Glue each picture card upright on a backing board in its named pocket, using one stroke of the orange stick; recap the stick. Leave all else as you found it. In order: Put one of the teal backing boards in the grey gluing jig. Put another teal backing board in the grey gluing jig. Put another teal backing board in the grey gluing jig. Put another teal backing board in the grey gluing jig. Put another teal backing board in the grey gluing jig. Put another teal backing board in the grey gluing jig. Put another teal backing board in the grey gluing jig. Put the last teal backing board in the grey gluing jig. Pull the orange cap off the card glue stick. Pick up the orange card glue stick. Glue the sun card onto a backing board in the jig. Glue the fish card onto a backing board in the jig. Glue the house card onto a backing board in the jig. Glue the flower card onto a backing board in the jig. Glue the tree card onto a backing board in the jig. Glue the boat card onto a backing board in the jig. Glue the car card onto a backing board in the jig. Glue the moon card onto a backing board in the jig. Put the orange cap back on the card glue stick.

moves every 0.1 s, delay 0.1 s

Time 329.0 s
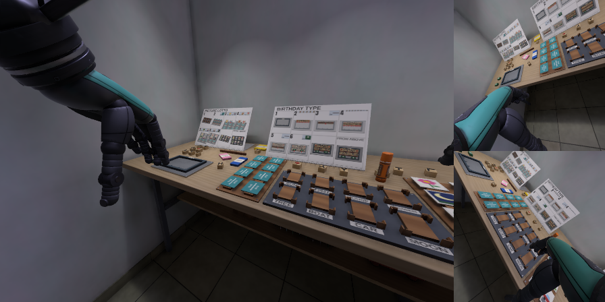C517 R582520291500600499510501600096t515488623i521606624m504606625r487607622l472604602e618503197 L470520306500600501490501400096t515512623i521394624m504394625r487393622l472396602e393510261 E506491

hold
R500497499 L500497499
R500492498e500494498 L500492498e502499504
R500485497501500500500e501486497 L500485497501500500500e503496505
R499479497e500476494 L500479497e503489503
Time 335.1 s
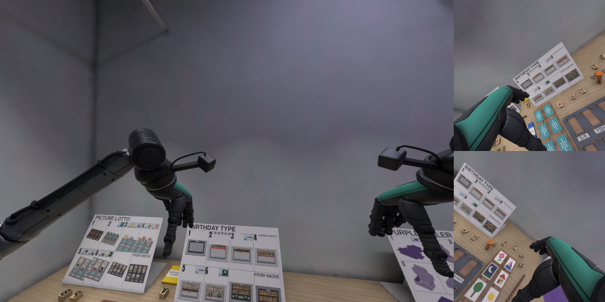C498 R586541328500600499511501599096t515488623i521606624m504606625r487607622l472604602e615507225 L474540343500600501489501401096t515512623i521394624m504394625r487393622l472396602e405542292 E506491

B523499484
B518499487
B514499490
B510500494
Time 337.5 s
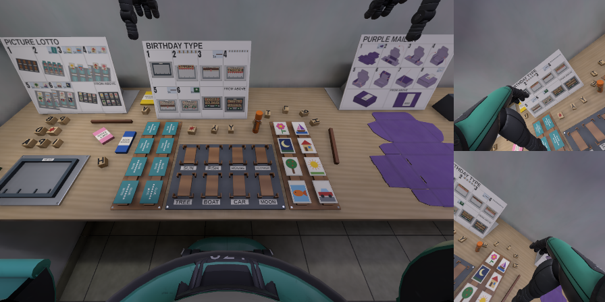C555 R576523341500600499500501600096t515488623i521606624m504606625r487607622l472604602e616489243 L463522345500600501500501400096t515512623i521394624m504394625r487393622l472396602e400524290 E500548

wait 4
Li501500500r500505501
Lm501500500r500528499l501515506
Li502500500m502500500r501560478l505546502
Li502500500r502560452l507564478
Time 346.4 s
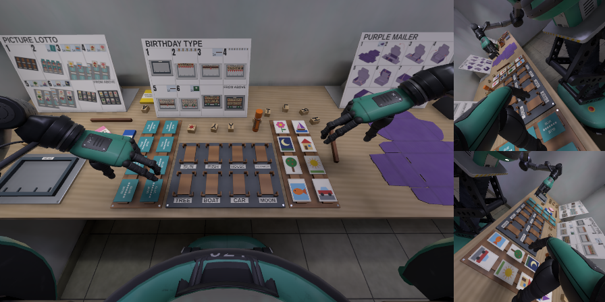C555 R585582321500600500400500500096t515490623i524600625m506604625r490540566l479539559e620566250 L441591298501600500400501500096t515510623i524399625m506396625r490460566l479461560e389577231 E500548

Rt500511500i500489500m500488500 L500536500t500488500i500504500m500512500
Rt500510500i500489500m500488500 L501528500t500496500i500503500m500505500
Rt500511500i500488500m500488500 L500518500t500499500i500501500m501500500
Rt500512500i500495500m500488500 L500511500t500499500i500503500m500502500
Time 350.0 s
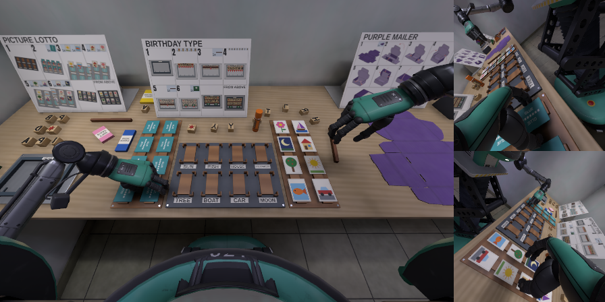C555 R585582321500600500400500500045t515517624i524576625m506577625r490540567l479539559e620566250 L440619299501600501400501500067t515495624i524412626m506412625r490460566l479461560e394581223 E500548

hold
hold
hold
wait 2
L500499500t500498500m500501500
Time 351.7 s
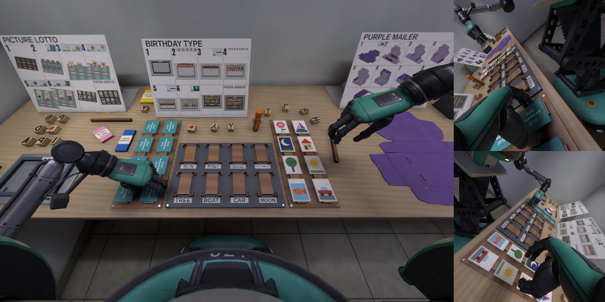C555 R585582321500600500400500500045t515517624i524576625m506577625r490540567l479539559e620566250 L440619299501600501400501499056t515489624i523417626m506418625r490460566l479461560e394581223 E500548

Lt500501500i500505500m500501500
Lt500498500i500501500m500501500
Lt500492499i500501499m500502499r500500498l500500498
L500496500r500500497l501500497
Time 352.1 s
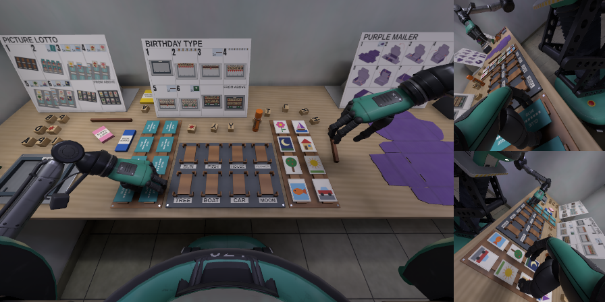C555 R585582321500600500400500500045t515517624i524576625m506577625r490540567l479539559e620566250 L440619299501600501400501499054t515489624i524420626m506420625r490460566l479461560e394581223 E500548

L500489500i500503500m500503500
L506482500m500505499r500500497l501499497
L516478501t500494500r500500497
L530481502l500500498
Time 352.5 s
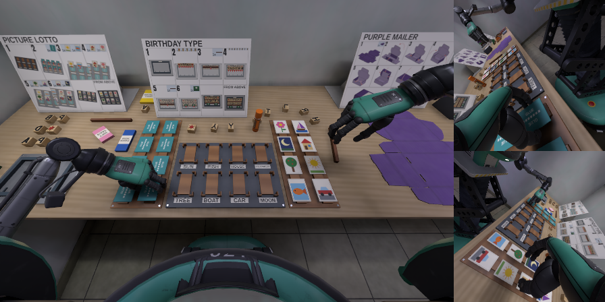C555 R585582321500600500400500500045t515517624i524576625m506577625r490540567l479539559e620566250 L441615299501600501400501499052t515487624i524419625m506419626r490460563l479461557e393581224 E500548

L544489503r500500497l500500498
L554497503
L559499503e519519530
L559499503t501492500m500503500r500499499l500499499e526522531
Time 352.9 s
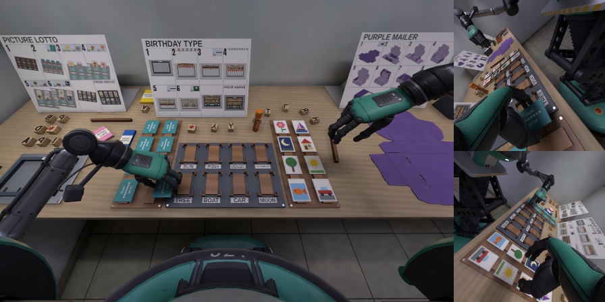C555 R585582321500600500400500500045t515517624i524576625m506577625r490540567l479539559e620566250 L457610300500600500400500499052t515488624i524420626m506420625r490460560l479460554e394583232 E500548

L559499504500500499500e531522531
L559500504e533519530
L560500504t501493499m500504499r499499499e537518529
L559500503e539516528
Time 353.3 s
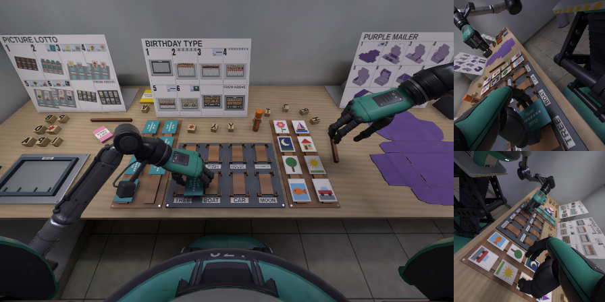C555 R585582321500600500400500500045t515517624i524576625m506577625r490540567l479539559e620566250 L480610301500600500400500499052t515487625i524420626m507420625r490459559l479459553e406592245 E500548

L559499503e542514527
L559499503e543511525
L560499504e545508523
L559500504
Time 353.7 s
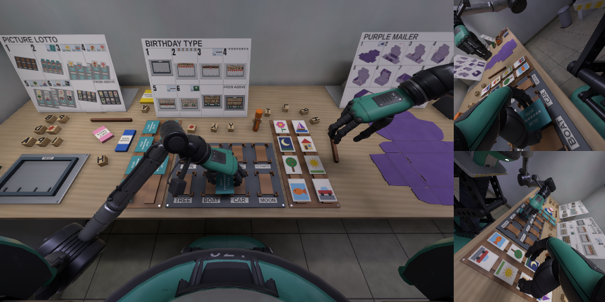C555 R585582321500600500400500500045t515517624i524576625m506577625r490540567l479539559e620566250 L503610303500600500400500500052t516487624i524420626m507420625r490459558l478459553e422597256 E500548

L559500503e540498525
L553501502e528492528
L543503502e518489527
L528506502e510492517
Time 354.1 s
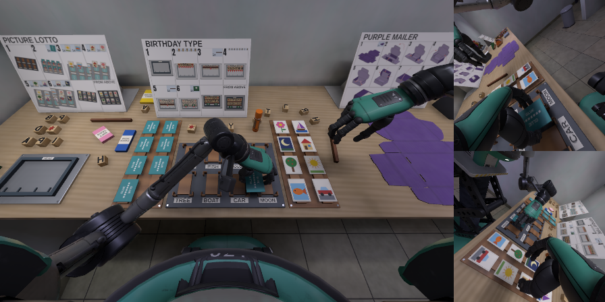C555 R585582321500600500400500500045t515517624i524576625m506577625r490540567l479539559e620566250 L526610304500600500400500500052t516487624i524420626m507420625r490459558l478459553e437597267 E500548

L515508501e505497506
L505507501
hold
hold
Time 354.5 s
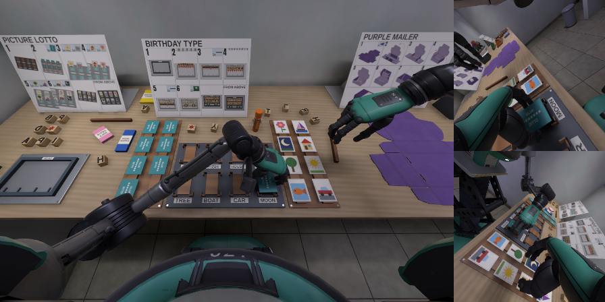C555 R585582321500600500400500500045t515517624i524576625m506577625r490540567l479539559e620566250 L534613305500600500400500499052t516487624i524420626m507420625r490459558l478459553e440594271 E500548

hold
hold
hold
L501505500500501500500
L502509500500502500500
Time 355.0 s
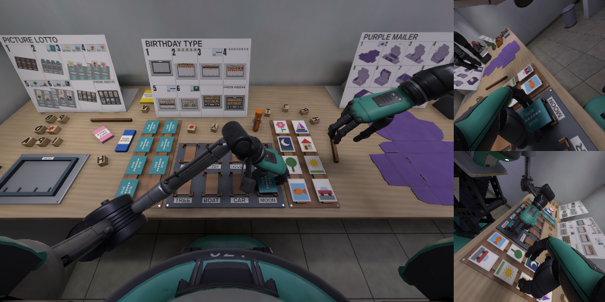C555 R585582321500600500400500500045t515517624i524576625m506577625r490540567l479539559e620566250 L534613305501600500400501499052t516487624i524420626m507420625r490459558l478459553e440595271 E500548

L502511500500502500500
L501509500
L500507500
L500505500
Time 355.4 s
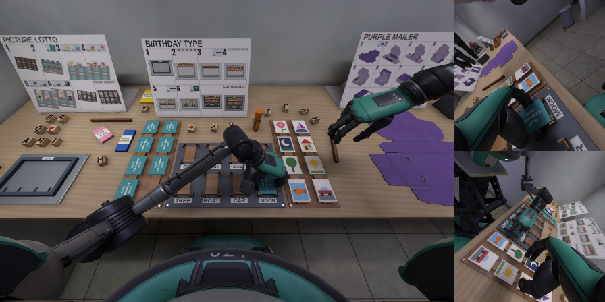C555 R585582321500600500400500500045t515517624i524576625m506577625r490540567l479539559e620566250 L534617305501600500400501502052t516487624i524420626m507420625r490459558l478459553e440595270 E500548

hold
Lt499493500r500499500
hold
hold
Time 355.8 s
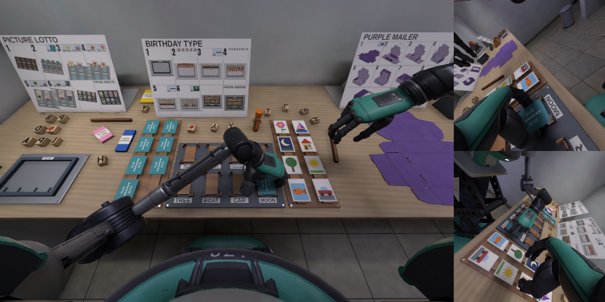C555 R585582321500600500400500500045t515517624i524576625m506577625r490540567l479539559e620566250 L534618305501600500400501502052t516487624i524420626m507420625r490458558l478459553e440595270 E500548

Lt500497500i500502500m500502500
L500499500t501500500i500499500m500501500r500501500
Lt500501500m500499500
L500498500t500502500i500498500m500498500
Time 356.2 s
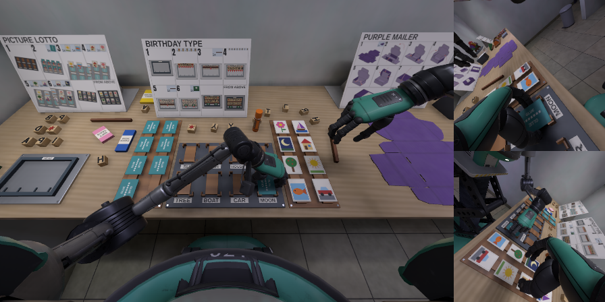C555 R585582321500600500400500500045t515517624i524576625m506577625r490540567l479539559e620566250 L534618305501600500400501501054t516488625i524419626m507420625r490458558l478459553e440595270 E500548

L499493500t500502500i500497500m500497500
L498487500t500503500i500497500m500497500
L490481499t500504500i500495500m500495500r500500502l500500502e491494508
L480478498i500497500r500502503e482493507
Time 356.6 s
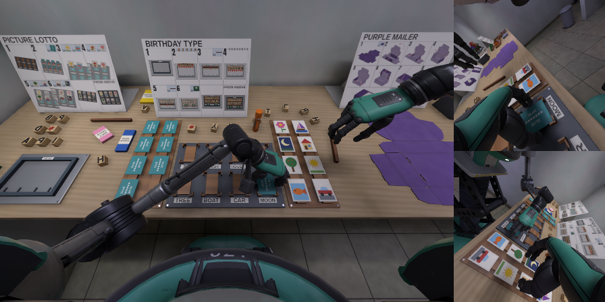C555 R585582321500600500400500500045t515517624i524576625m506577625r490540567l479539559e620566250 L534615305501600500400501501059t516491625i524416626m507416625r490459558l478459553e440595271 E500548

L463485498t499502500r500502503l501503503e469495498
L451493497r500502503l501502503e460498487
L444500497r500500502l500501504
L443500497r500500502
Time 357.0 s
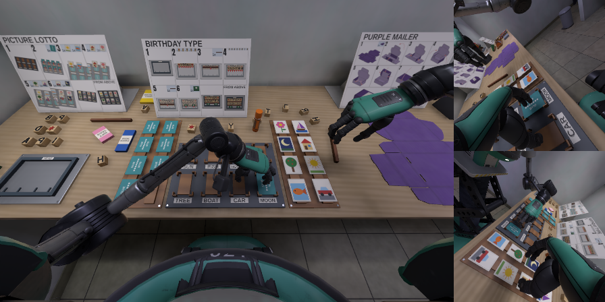C555 R585582321500600500400500500045t515517624i524576625m506577625r490540567l479539559e620566250 L519609304501600501400501501065t515493625i524413626m507413625r490461562l479461557e428593270 E500548

L443501497r500500502l500500502
L443501496r500500502l501500501
L443501496
L443500497r500499501
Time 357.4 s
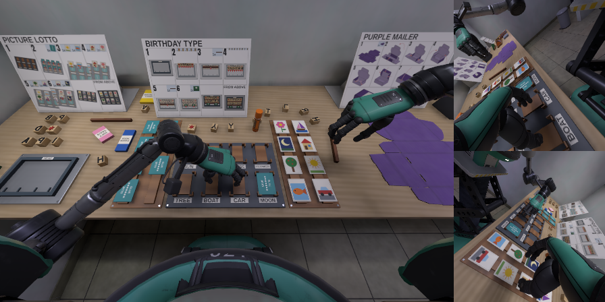C555 R585582321500600500400500500045t515517624i524576625m506577625r490540567l479539559e620566250 L496610303501600501400501501065t515493625i524413626m507413625r490461565l479461559e409589260 E500548

L442500497r500499501
L443500497499499501500e462472468
L443501496
L444501496
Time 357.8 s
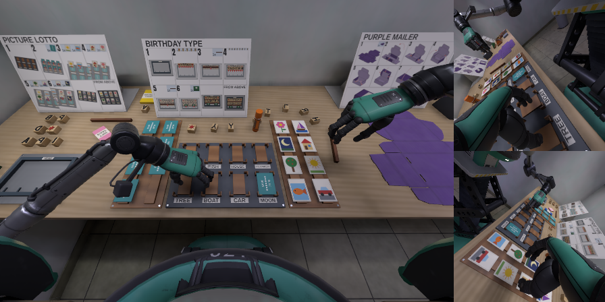C555 R585582321500600500400500500045t515517624i524576625m506577625r490540567l479539559e620566250 L473610301501600500400501500065t515493625i524413626m507413625r490460566l479461559e392579248 E500548

L443501497
L443500497
L443500497e483465471
L444500497e493483470
